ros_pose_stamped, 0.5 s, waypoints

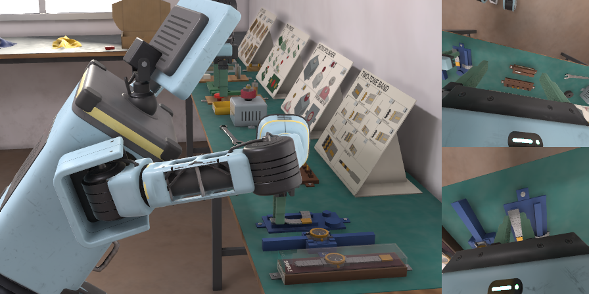R 472 -77 35, -1 0 -100, 0 100 0, 21. L 371 222 287, 0 0 -100, 0 100 0, 110. Base. Camera 145 -1510 693, 12 94 -31, 99 -13 0
right_pose: {position: {x: 0.4715, y: -0.0773, z: 0.0346}, orientation: {x: -0.001, y: -1.000, z: -0.001, w: 0.003}}
right_gripper: {position: 0.0213}
left_pose: {position: {x: 0.3712, y: 0.2217, z: 0.2869}, orientation: {x: 0.000, y: -1.000, z: 0.000, w: 0.000}}
left_gripper: {position: 0.1100}
base: {forward: 0.0000, left: 0.0000, turn_left: 0.000}

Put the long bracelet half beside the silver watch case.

right_pose: {position: {x: 0.5038, y: -0.0912, z: 0.1007}, orientation: {x: -0.001, y: -1.000, z: -0.001, w: 0.003}}
right_gripper: {position: 0.0000}
left_pose: {position: {x: 0.3710, y: 0.2218, z: 0.2870}, orientation: {x: 0.000, y: -1.000, z: 0.000, w: 0.000}}
